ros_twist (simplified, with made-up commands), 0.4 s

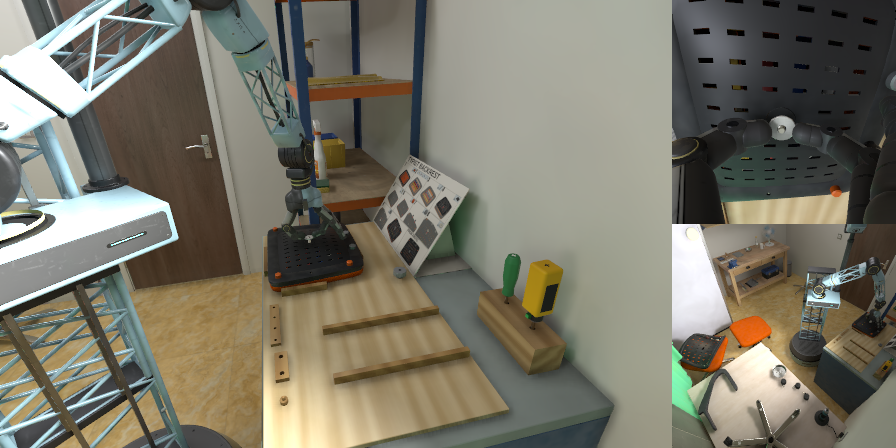R 85 668 86, 3 4 -100, 63 77 5, 20, tips 0 -24 158, 30 106 171, 0 19 160, -30 105 171. Base. Camera 798 -8 588, -60 68 -43, 77 64 -5

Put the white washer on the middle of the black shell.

twist: {linear: {x: 0.001, y: -0.001, z: -0.023}, angular: {x: 0.00, y: 0.00, z: 0.00}}
gripper: {position: 0.005}
thumb: {thumb_x: 0.000, thumb_y: 0.000, thumb_z: 0.000}
index: {index_x: 0.000, index_y: 0.000, index_z: 0.000}
middle: {middle_x: 0.000, middle_y: 0.000, middle_z: 0.000}
ring: {ring_x: 0.000, ring_y: 0.000, ring_z: 0.000}
cmd_vel: {linear: {x: 0.000, y: 0.000}, angular: {z: 0.000}}
